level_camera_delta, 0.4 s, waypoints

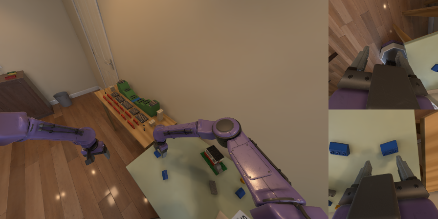R -20 710 384, 1 100 0, -52 0 85, 68. L -369 628 301, 0 100 0, 98 0 20, 73. Base. Camera 769, 0 65 76, 100 0 0

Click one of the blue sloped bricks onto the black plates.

R471507507501488501500 L501500500 B500500500
